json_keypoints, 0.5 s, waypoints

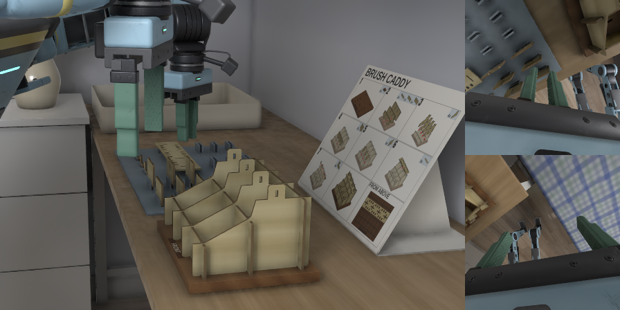R 462 -276 1042, 0 1 -100, 1 -100 -1, 110. L 407 309 912, 0 0 -100, -38 -93 0, 18. Base. Camera 637 -994 1200, -10 96 -24, 99 11 2
{"right": {"points": [462.7, -276.7, 1161.9, 461.5, -210.9, 1042.3, 462.8, -340.9, 1041.4]}, "left": {"points": [407.3, 309.4, 1032.3, 400.2, 291.5, 912.3, 414.7, 327.1, 912.3]}, "base": [0.0, 0.0, 0.000]}

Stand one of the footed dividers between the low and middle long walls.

{"right": {"points": [462.6, -276.6, 1161.5, 461.5, -211.0, 1041.9, 462.7, -341.0, 1041.2]}, "left": {"points": [324.5, 404.0, 990.2, 307.7, 393.6, 870.3, 340.2, 414.2, 870.2]}, "base": [-0.2, -0.2, 0.000]}
